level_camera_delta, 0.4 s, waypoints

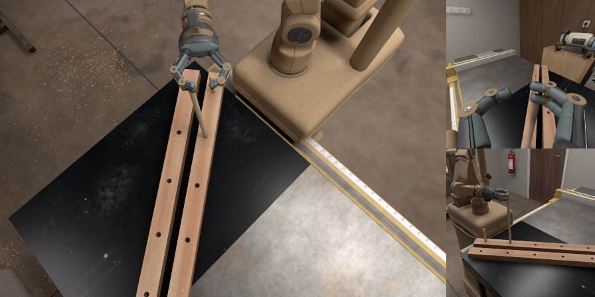R -63 502 276, 8 17 -98, -100 -3 -9, 24, tips 0 -20 108, 10 19 109, -10 19 109. Camera 815, -5 95 30, 100 5 0

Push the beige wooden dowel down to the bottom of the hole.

R500509500501500499501t500499500i500500500m500501501
